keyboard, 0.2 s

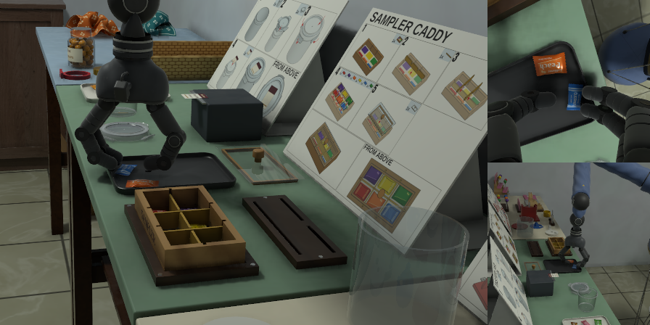R -157 376 1041, -1 100 0, -99 0 12, 38, tips 0 -31 159, 15 29 160, -15 30 160. Camera 390, 2 32 95, 100 -6 0

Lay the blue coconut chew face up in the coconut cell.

> d9 f2 w2
